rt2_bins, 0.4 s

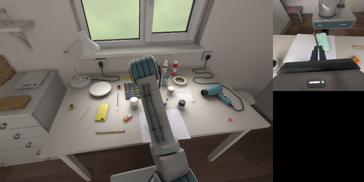R 461 -63 855, -84 -6 -55, -7 100 1, 5. Base. Head -11 42. Camera 6 134 1420, 72 -14 -67, -20 -98 0

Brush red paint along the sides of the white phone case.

0 131 127 128 127 135 129 254 128 128 128 128 128
